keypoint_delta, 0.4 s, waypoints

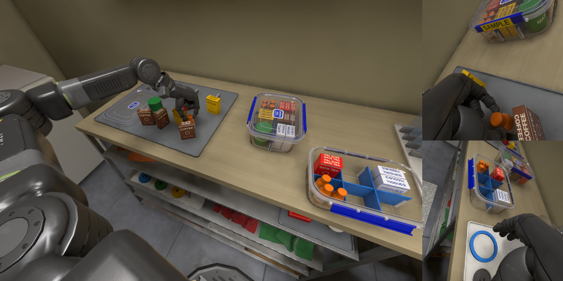R 636 318 11, 0 100 0, -66 0 75, 96, tips 15 -12 123, 21 106 124, 4 106 125, -13 107 122, -28 104 102. L -98 409 519, 0 100 0, -89 0 -46, 12, tips 15 -26 124, 18 -62 126, 6 -43 74, -10 -40 66, -22 -39 60. Base. Head 34 43. Camera 1339, -3 73 69, 100 4 0

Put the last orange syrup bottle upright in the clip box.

R500500500499500500499499500t500500500i500500500 L501499500502500502495500497t500500500i502506500m500500500r500500500l500500500 B500500500
